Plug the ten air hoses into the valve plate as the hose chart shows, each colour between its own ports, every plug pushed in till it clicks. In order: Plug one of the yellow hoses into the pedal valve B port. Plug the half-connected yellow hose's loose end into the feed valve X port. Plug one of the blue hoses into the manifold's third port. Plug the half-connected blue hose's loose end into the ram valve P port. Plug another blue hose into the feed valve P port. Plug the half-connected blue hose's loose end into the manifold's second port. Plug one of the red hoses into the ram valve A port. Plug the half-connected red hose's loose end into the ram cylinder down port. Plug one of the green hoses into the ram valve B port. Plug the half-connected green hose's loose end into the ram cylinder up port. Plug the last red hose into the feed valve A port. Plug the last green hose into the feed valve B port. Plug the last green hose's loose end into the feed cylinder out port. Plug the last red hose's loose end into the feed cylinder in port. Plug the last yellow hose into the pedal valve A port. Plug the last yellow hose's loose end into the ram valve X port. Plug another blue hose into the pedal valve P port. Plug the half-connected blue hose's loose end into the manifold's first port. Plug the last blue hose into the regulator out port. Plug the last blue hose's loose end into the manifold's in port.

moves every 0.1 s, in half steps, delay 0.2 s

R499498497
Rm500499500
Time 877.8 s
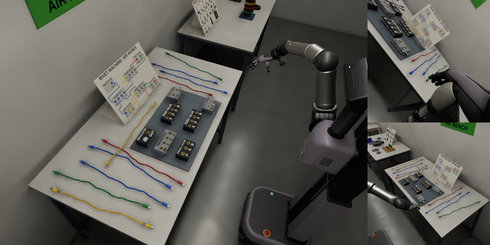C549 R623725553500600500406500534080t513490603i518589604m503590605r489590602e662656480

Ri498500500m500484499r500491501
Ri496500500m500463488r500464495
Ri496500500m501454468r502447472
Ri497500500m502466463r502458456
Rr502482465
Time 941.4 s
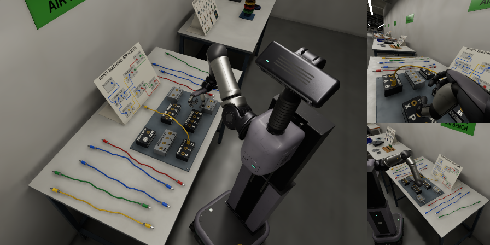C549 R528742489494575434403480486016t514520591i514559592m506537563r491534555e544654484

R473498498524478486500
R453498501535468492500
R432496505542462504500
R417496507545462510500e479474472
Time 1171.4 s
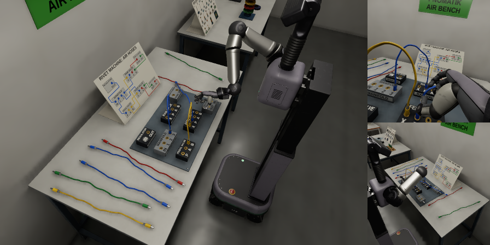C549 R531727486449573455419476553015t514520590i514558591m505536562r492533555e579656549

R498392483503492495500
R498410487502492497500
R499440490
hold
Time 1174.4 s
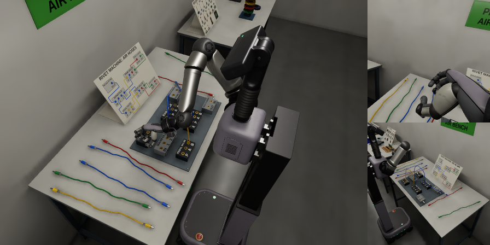C549 R463708397454576453415478548015t514520590i514558591m505536562r492533555e525641469

B507527500
B505519500
B502510500
hold
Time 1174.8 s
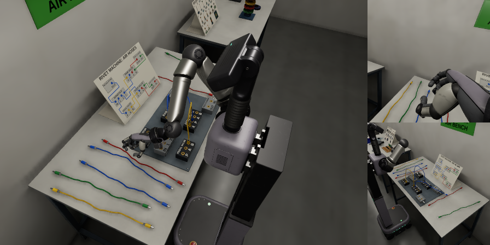C549 R456708389454576454415478548015t514520590i514558591m505536562r492533555e517641459

hold
hold
hold
hold
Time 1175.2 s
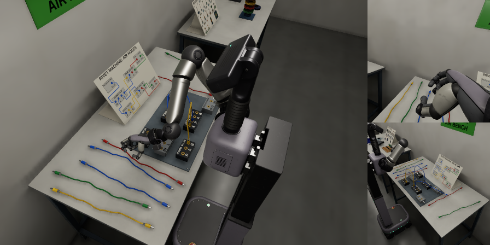C549 R457708389454575453415478548015t514520590i514558591m505536562r492533555e516641459

R497484517502506501500
R495468544503510502500
R491452578504520505500
R493448604504526505500
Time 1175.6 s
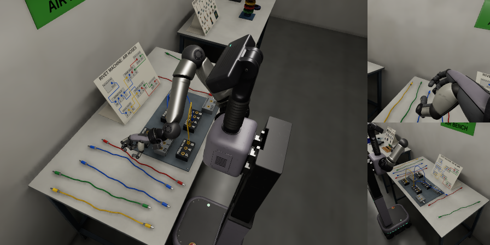C549 R456706392453576455416477549015t514520590i514558591m505536562r492533555e518640460

R492448625506530506500
R495450636507534504500
R499456641508534502500
R502464644508534502500e576504560
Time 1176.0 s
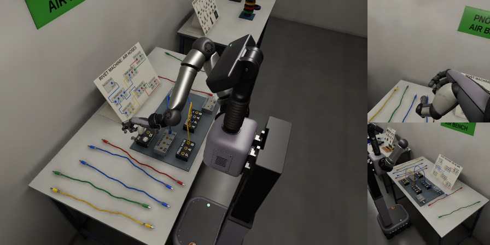C549 R454697411444575465426473561015t514520590i514558591m505536562r492533555e530637469

R505472646507534500500e573512561
R506480649507534500500e570520559
R505488651508532498500
R505498651508528498500
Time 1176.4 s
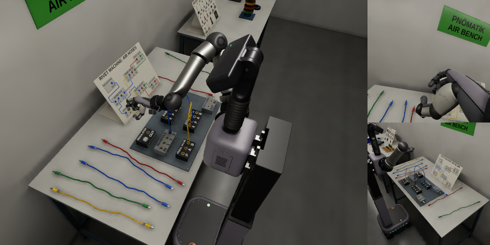C549 R455692436438576480439470573015t514520590i514558591m505536562r492533555e543638480

R499510652511524497500
R497520653515520497500
R492532653518514497500
R490540649523508497500
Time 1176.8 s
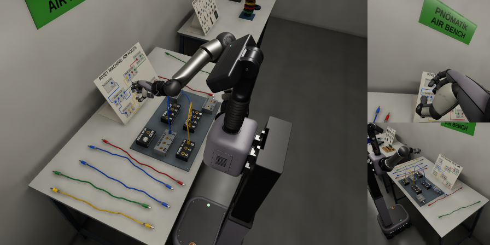C549 R455693463437578493450467580015t514520590i514558591m505536562r492533555e553644488

R489548646526504494500e527554541
R491552643529498494500
R494556638533494491500
R499558633534490490500
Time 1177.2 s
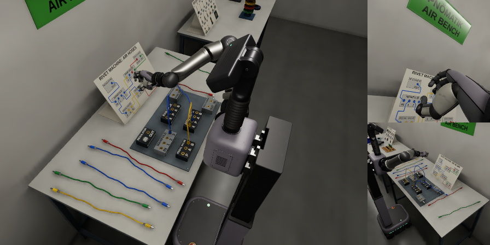C549 R453702491440580507450456575015t514520590i514558591m505536562r492533555e558652495

R504560628536488486500
R509562623537484484500
R514564619538482483500
R519564615537480480500
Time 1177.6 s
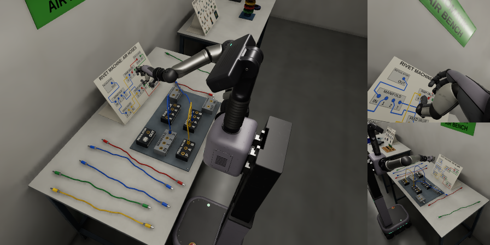C549 R453710511444581518443447563015t514520590i514558591m505536562r492533555e560659499

R526564610536480477500e514540515
R531566606536480474500e513542514
R537568603537478473500
R542568599536478470500
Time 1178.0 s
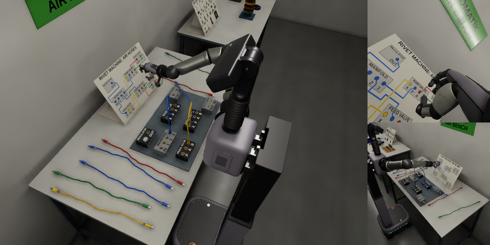C549 R457722530452583529429444543015t514520590i514558591m505536562r492533555e562666501

R547566594532476468500
R553566591532478465500
R558566587530478464500
R565568584528478463500
